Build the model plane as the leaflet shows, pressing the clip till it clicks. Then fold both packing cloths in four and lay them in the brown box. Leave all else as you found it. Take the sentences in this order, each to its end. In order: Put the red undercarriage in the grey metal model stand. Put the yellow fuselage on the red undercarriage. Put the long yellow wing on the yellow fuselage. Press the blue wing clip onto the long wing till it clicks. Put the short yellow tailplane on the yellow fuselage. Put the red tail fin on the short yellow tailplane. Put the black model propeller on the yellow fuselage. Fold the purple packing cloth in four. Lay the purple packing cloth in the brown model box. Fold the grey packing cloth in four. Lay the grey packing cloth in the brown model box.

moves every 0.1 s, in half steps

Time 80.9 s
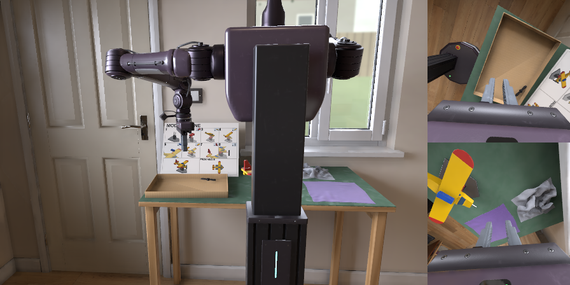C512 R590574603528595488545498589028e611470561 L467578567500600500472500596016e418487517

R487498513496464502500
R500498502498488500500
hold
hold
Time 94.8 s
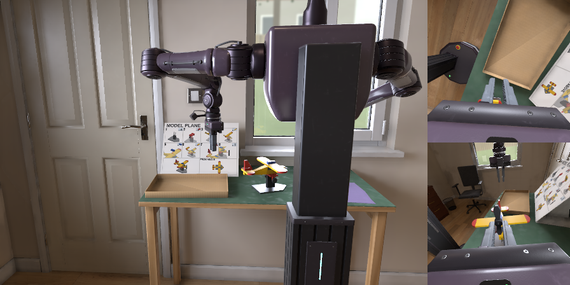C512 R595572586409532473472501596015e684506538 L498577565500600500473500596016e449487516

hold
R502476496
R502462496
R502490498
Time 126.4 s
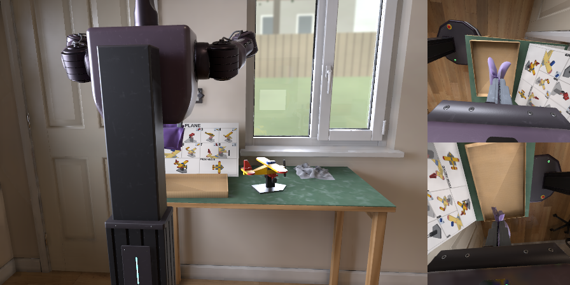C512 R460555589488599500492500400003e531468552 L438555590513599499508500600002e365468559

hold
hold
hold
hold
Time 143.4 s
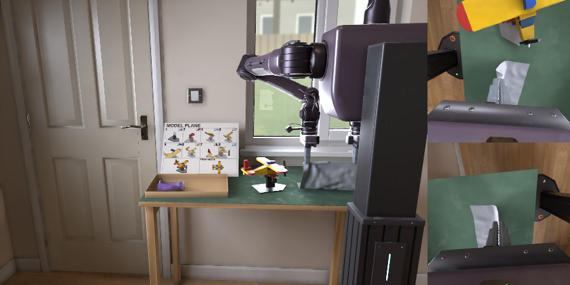C512 R655595561499600500492500400002e717488548 L603595565501600500508500600002e537490562

R499546454 L491546455
R501534466 L491536467
R504520480 L494520481
hold
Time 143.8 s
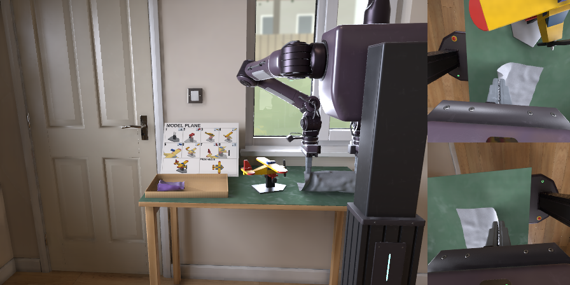C512 R654602554499600500492500400002e717493549 L602602558501600500508500600002e538495562

hold
hold
R506496521 L496496520500500504500
R510496543 L498494544499500506500
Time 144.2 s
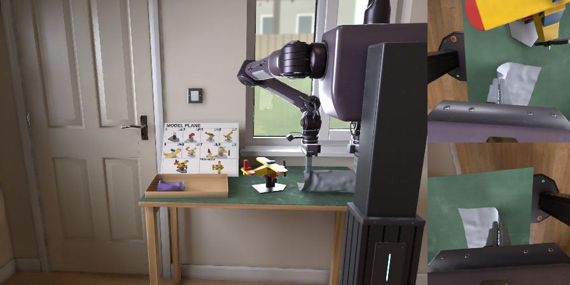C512 R654602555499600500492500400002e717493549 L602602560500600500508500600002e538495562

R512510556 L500508560501502514500
R514530560500502498500 L502528564502504520500
R513548554500504498500 L502544559502502522500e586516521
R511560545500504498500e469528513 L503556551502502522500e589526515
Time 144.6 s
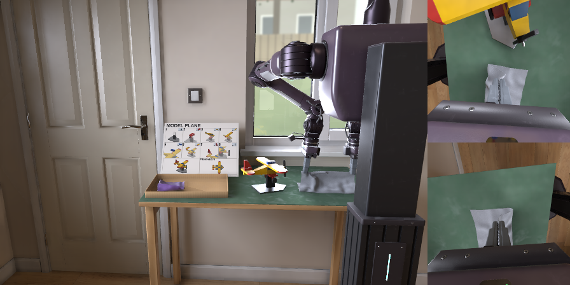C512 R656609569499600499490499400002e714495550 L604608574487599500510501599002e550496566

R512562543 L501562546504502521500
R509558545500502498500 L499562546504502519500
R511554549 L499556550503502514500
R511546553 L501548554
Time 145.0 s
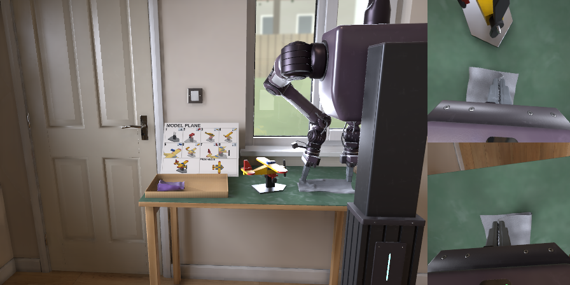C512 R657621580500600499489499401002e707502552 L605621585476597502512501599002e566505566

R511534547 L501534550
R509520535500502498520 L498520540502500502520e527532489
R506510519500500498500 L496510522e517526492
L493504505500498502500
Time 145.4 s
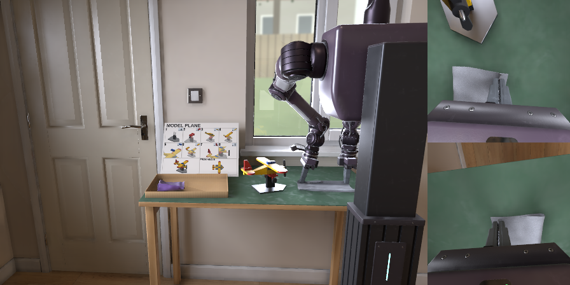C512 R658625586500600499489499401002e703505553 L606625592476597502511501599006e572510564

hold
hold
hold
hold
hold
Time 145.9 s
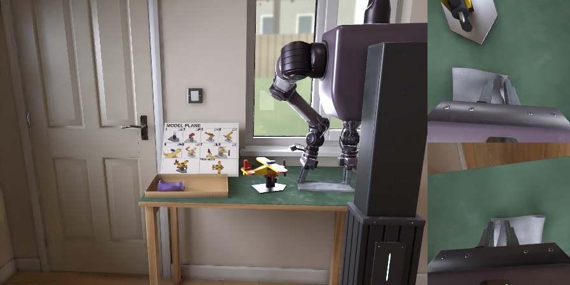C512 R658625586500600499489499401022e702506553 L605625592475597502511501599022e572511564

hold
R500478500502500504500 L498480500499500488500
R500456502503498510500 L500458498499500474500
R496438502503490508500 L500440482499492466500
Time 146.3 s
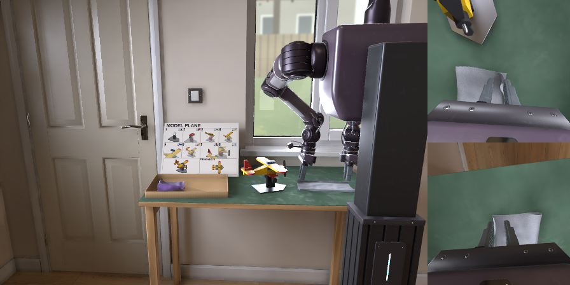C512 R659621587497600500490500401022e707503552 L605621592484599501511501599022e563507565

R490436497502484502500e510456505 L501436466500484464500
R492458497500488500500 L500456476498488476500e436466496
L499484490e495462506
Le523466510
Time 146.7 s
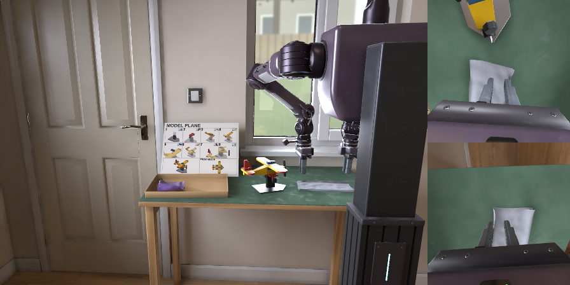C512 R657612587495600500498500400022e709496552 L605612588502600500503500600022e549499565

Le529470511
R496494502500488500534 L506494484500486498534e514468505
R481480512500462502500 L513482451501462492500e484484498
R466476521500442504500 L521476430503442490500e469502493
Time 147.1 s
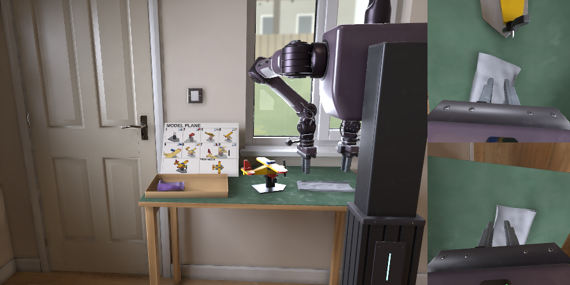C512 R655610589494600499517500401022e707494553 L608610581505600501484500599022e550493566

R460484520500436504500 L527484428503434494500e482520494
R456492516500434504500 L534494439500434496500e504526498
R457500512500432502500e442504516 L541502450500434496500
R455506506500432502500e444516512 L546506460502432498500
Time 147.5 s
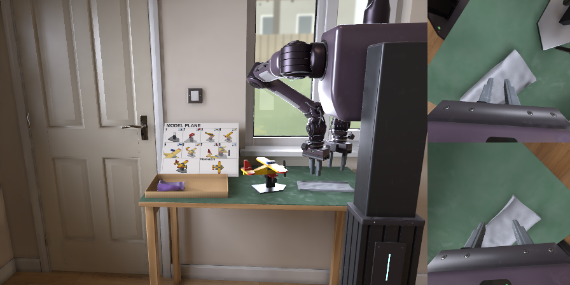C512 R646609592493600495558500418056e696492557 L615609570507600505443500582022e549497565

R452510495498432502500e449528507 L545510468502432498500
R453510489498434502500 L543512476502432498500
R458512482500434502500 L538512486502432500500
R462510480500436502500e456512502 L535512493500436500500
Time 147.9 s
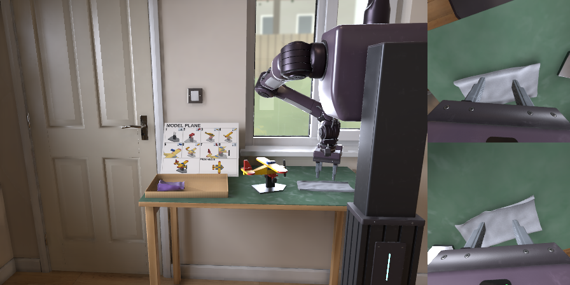C512 R635612590496599491593500464056e685495559 L625612565503600509407499537056e557507565

R468510477500442500500e462516500 L530512499500442500500
R478510480500456500500e472512499 L520508500502456500500e532510499
R489504487 L510502499502478500500
R498498496500496500500
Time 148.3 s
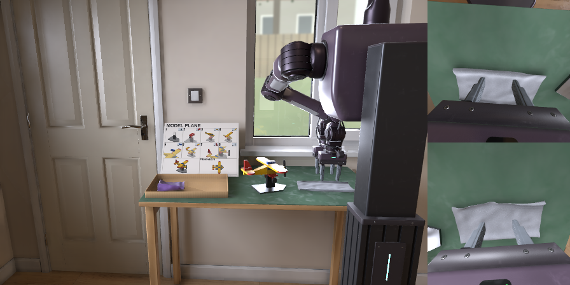C512 R631614587498599489599500488056e680498559 L629614566500599511401499511056e563510564

R500498498
hold
R500508498 L498508500500502498500e502498500
R500526502502504500500 L498526504498504498500e500504498
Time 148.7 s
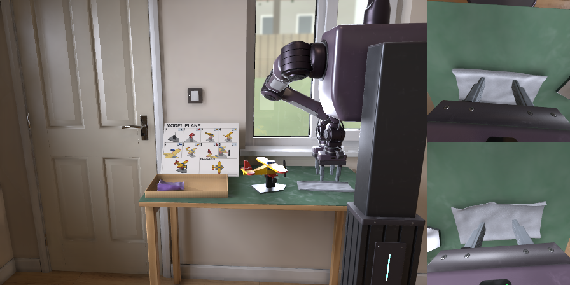C512 R631615587498599490599501488056e679498559 L629615566501599510401500512056e563510564

R500542504e483548490 L495542508498504498500e497530492
R502552504500502498500e477558488 L495554506e503532488
R500550502e473550485 L496550504
R498536500e479536488 L500536502
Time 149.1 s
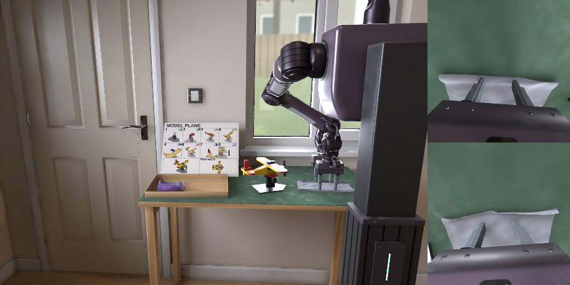C512 R631626589499599490599500487056e675508556 L628626567502600509401501514056e564515562

R500520498 L500522498e503522490
R500506498
hold
L498506498
hold
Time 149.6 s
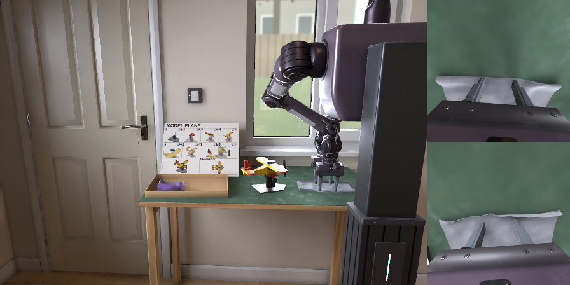C512 R631627589499600490599500487056e674510556 L628627567502600510401500514056e564518561

R502504496500500500490 L498506498500500500490
R502504496500500500490 L500506498500500500490e496512496
R502504496498500500490 L498504498500500498490e493514493
hold
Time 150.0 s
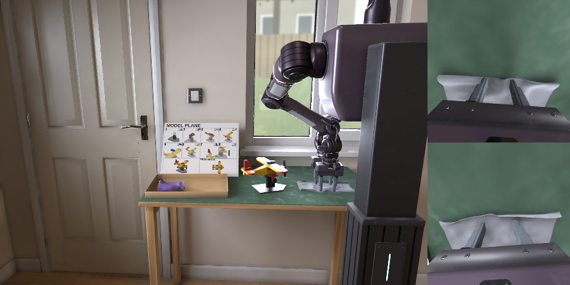C512 R631627589499599490599500487051e674510556 L628627567502599510401500514046e563519561

L500504498500500498490
R502504496500500500490 L500504498500500500490
R502504496500500500490 L500504498500498500490
R502504496500500500490 L500504498500500498500
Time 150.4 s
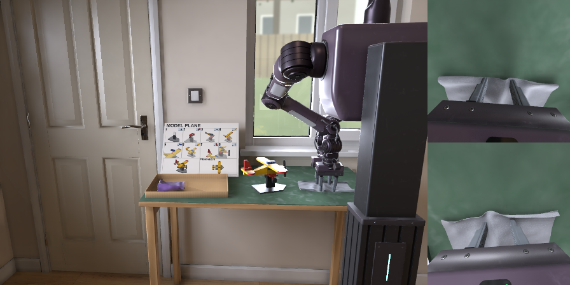C512 R631627589499599490599500487047e674510556 L628627567501600510401500514046e563519561

hold
L500504498500500500490
R502504496500500500490 L502504498500498500490
R502504496500500500490 L502504498500500498490
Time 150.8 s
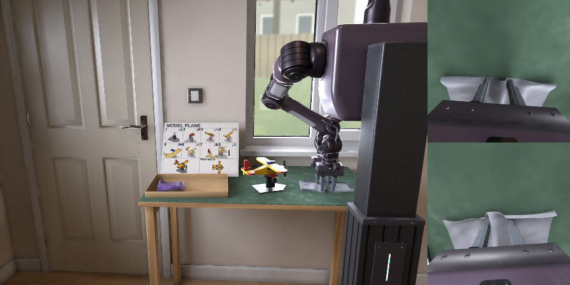C512 R631627589499600490599500487037e674510556 L628627567501600510401500514036e563519561

R502504496498502500490 L500504498500500498490
R502504496498502500490
L500504498500500500490
R502504496500500500490 L500504498500500500490
